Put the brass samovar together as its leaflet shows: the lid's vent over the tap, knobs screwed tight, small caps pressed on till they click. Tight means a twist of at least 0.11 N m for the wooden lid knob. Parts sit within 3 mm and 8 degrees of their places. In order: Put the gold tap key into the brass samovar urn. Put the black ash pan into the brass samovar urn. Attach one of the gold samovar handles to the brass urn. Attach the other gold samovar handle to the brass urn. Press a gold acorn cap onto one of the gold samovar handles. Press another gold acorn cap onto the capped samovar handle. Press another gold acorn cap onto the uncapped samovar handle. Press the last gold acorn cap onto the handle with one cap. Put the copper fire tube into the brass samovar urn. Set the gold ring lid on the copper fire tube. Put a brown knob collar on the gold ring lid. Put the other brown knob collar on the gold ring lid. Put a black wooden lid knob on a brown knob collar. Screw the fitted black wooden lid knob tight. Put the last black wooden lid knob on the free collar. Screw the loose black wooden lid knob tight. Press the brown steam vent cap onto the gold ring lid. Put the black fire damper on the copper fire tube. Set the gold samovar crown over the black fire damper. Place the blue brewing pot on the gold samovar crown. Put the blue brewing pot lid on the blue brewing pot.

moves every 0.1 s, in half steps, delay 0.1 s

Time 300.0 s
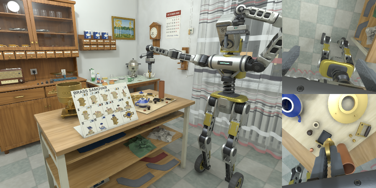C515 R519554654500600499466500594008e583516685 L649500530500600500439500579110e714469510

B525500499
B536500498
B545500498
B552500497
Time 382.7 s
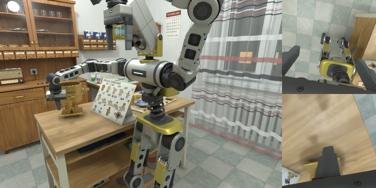C515 R363594510491597522406499465000e411529554 L480500402500600500439500579110e545469382

R493470486469506486500
R493468486472514488500
R492464488483540488500
R491462490496566485500
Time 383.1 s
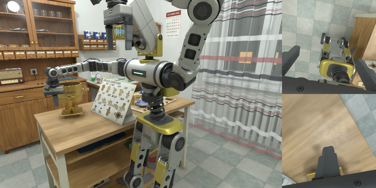C515 R362587507501600501404501473000e413528557 L480500402500600500439500579110e545469382

R490462489500578485500
R488462488500580485500
R488462488497578486500
R486462487494578484500e494484484
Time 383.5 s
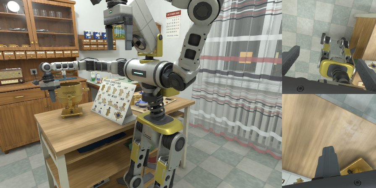C515 R359579505512599496405512528000e410527553 L480500402500600500439500579110e545469382

R484462487493580486500
R481460488492580488500
R481462488489578491500
R480462487486578492500
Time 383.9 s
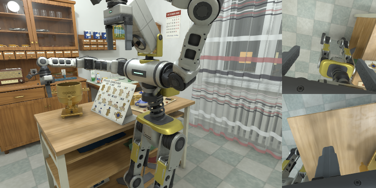C515 R356571502515597482437523574000e408524550 L480500402500600500439500579110e545469382

R478462486485580494500
R477460488485580494540
R477460488484580497540
R475460487485580500527
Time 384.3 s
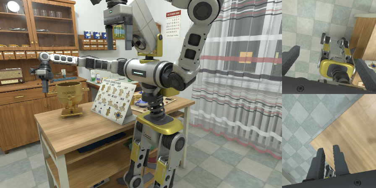C515 R351562499504594466489534593033e410524553 L480500402500600500439500579110e545469382

R474460489486578503500
R474462491486578503500
R475464493485572504500
R478468495489564506500
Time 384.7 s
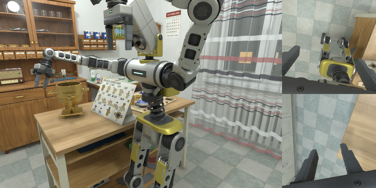C515 R346554497480590461540544581044e413524558 L480500402500600500439500579110e545469382

R484476497491548505500e508490508
R488484497494534504500
R494492499
R497498501500506500500
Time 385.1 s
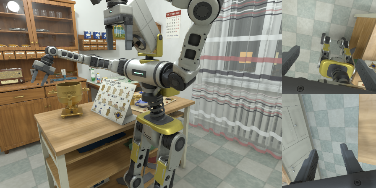C515 R342549497465587464561550561044e415523560 L480500402500600500439500579110e545469382

hold
hold
hold
B496500500
B490500500
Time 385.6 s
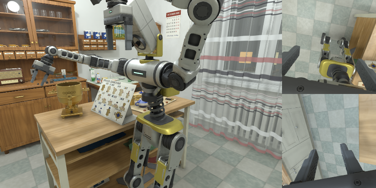C515 R342549497465587465561550561044e415523560 L480500402500600500439500579110e545469382

B481500500
R504498502 B473500500
B466500500
B459500501
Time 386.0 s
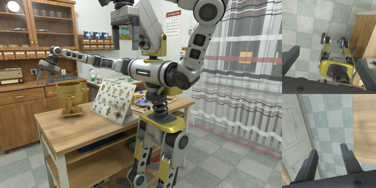C515 R351549503465587465561550561044e423523567 L489500409500600500439500579110e553469389

B453500501
B447500501
B442500500
B437500500
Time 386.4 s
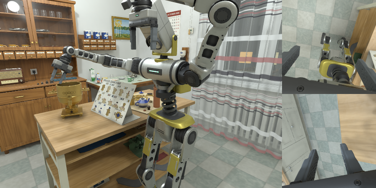C515 R366549514465587465561550561044e436523576 L503500420500600500438500579110e566469399

B433500501
B431500501
B429500501
B427500501
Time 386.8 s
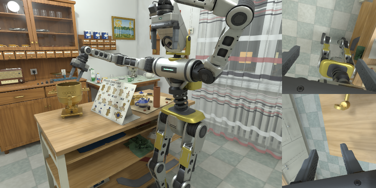C515 R388549532465587465561550561044e457523593 L526500438500600500438500579110e588469416

B427500501
B427500500
B429500500
B431500501
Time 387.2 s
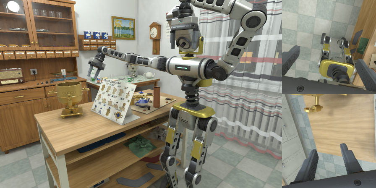C515 R413549551465587465561550562044e482523613 L551500457500600500438500579110e613469435

B434500501
B438500501
B442500500
B447500500
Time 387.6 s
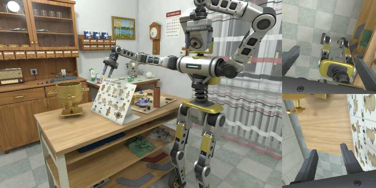C515 R434549568465587464561550562044e504523630 L573499474500600500438500578110e635469453

B453500500
B460500501
B467500501
B474500500
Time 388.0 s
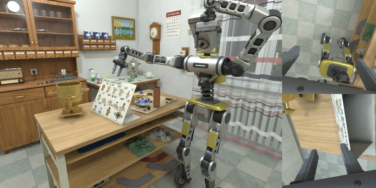C515 R449549580465587464561550562044e520523643 L588499486500600500438500578110e651469466

B482500500
B490500500
hold
hold
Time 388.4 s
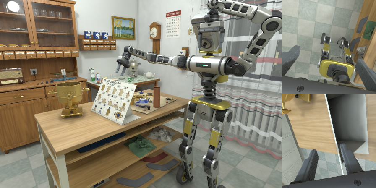C515 R455549584465587464561550562044e526523648 L593499491500600500438500578110e658469471

hold
hold
hold
R498514499
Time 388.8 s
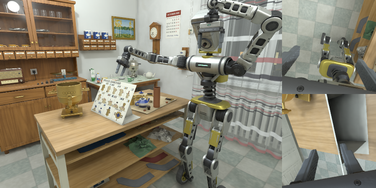C515 R454549584465587464561550562044e526523648 L593500490500600500438500578110e658469471

R496530498
R496548498
R495556496
R491556492
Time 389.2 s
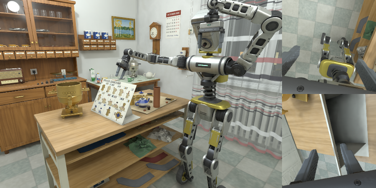C515 R454558583465587464561550562044e526524648 L593500490500600500438500578110e658469471

R486550487
R487538486
R490526487500498500500
R494514493
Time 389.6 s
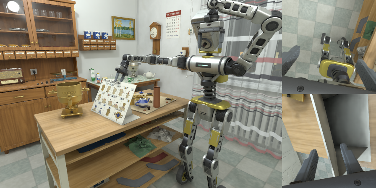C515 R451566581465587464561550562044e525525647 L593500490500600500438500578110e658469471

hold
R500502500
R500500500500500500460
R500500500500500500460
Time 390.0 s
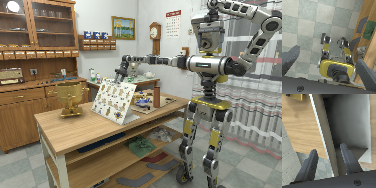C515 R451568580466587464560550562044e525526646 L593500490500600500438500578110e658469471

R500500500500500500469
hold
R500500500
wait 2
R500486500
R502472496500498500500
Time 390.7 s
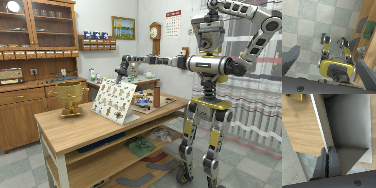C515 R451568580465587464560550562003e525526646 L593500490500600500438500578110e658469471

R512466481499488502500
R531474463499476502500
R547486446497464501500
R555494434497458501500
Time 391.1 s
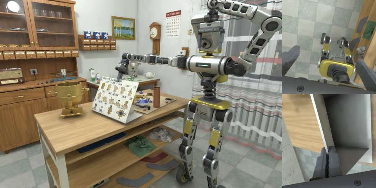C515 R454563577469587462555549568003e524525645 L593500490500600500438500578110e658469471

R558498431499454502500e491496485
R559498434499454502500e490490483
R553496442498460499500
R545498452498466499500
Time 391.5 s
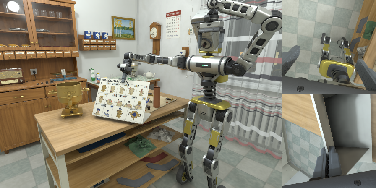C515 R466562562483587453530550582003e522524642 L593500490500600500438500578110e658469471

R533498464499474502500
R524498475499482502500
R512498488
R504498495498498499500
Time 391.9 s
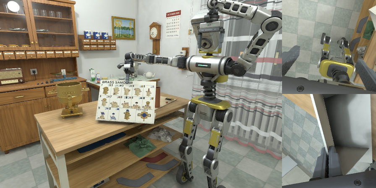C515 R473562554493587451512550586003e520524639 L593500490500600500438500578110e658469471

hold
hold
B501500500
B508500500
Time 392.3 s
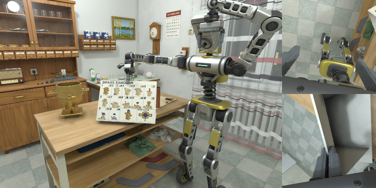C515 R474562554493587451512550586003e520524638 L593500490500600500438500578110e658469471

B520500500
B534500500
B547500501
B556500501
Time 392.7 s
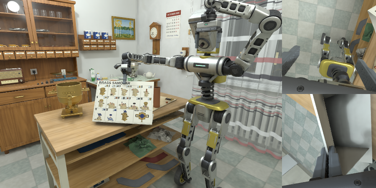C515 R466562548493587451512550586003e514524634 L585499484500600500438500578110e652469467

B561500501
B563500500
B561500500
B554500500
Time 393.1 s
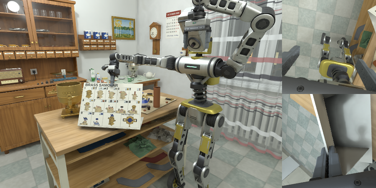C515 R445562531493587451512550586003e494524618 L565500468500600500438500578110e633469451

B545500501
B533500501
B520500500
hold
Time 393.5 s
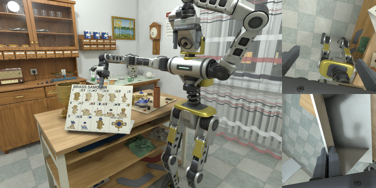C515 R431562519494587451511550586003e478524605 L551500456501600500437500578110e617469438

hold
hold
hold
hold
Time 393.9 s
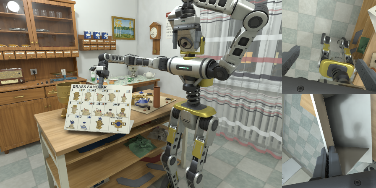C515 R431562519493587451511550586003e477524604 L551499457500600500438500578110e616469437

hold
hold
R500498504498492499500
R498498510497484501500
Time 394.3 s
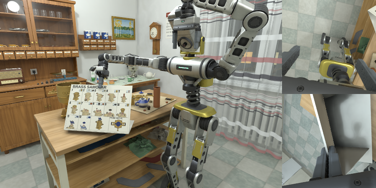C515 R431562519494587451511550586003e477524604 L551500456500600500438500578110e616469437

R497498516499476502500
R499498522499468502500
R500498526500460500500
R498500530499456502500
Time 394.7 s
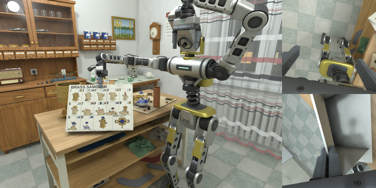C515 R431562523504587450493550586003e477524603 L551500456500600500438500578110e616469437

R497500532499454502500
R496498533499454502500
R497498532500454500500
R498498530497458501500
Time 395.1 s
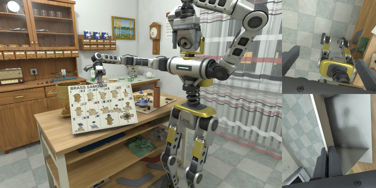C515 R430562530521587455464550579003e475525600 L551500456500600500438500578110e616469437

R498500525497464501500
R499502522499470502500
R501510513500482500500
R499518506500492500500
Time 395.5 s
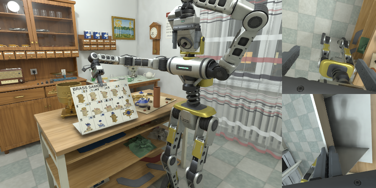C515 R430563535531587461445549567003e473525595 L551500456500600500438500578110e616469437

R498524504
R499522502e498500499
R500514500499500497500
hold
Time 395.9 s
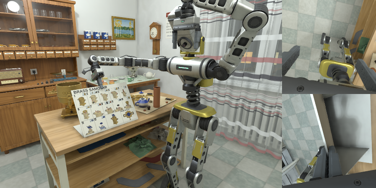C515 R430567536532587462444550566003e473526595 L551500456500600500438500578110e616469437

hold
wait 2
R500500500500500500540
R500500500500500500540
R500500500500500500528
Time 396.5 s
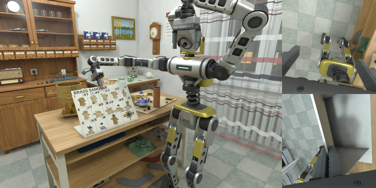C515 R430568536533587462444550566016e473526595 L551500456500600500438500578110e616469437

hold
R500498500
R500486500
R502470501
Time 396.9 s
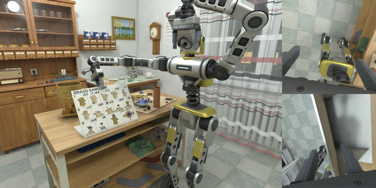C515 R430567536533587462444550566044e473525595 L551500456500600500438500578110e616469437

R503454508503500503500
R506448516506498507500
R511462531512492512500
R515482546521486518540
